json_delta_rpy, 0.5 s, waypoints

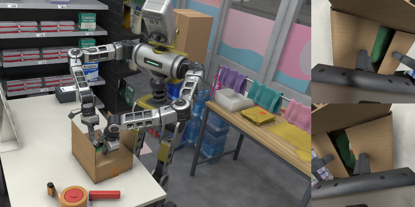R 457 -78 111, 10 32 -94, -27 -90 -33, 0. L 496 45 112, -9 -32 -94, -28 -90 33, 0. Base. Camera 1294 786 956, -75 -47 -46, -58 81 12

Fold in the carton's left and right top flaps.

{"right": {"position": {"x": -0.9, "y": -3.2, "z": -20.2}, "rotation": {"roll": -5.0, "pitch": 1.5, "yaw": 0.0}}, "left": {"position": {"x": 0.8, "y": 4.0, "z": -20.3}, "rotation": {"roll": 5.3, "pitch": -1.1, "yaw": -0.1}}}
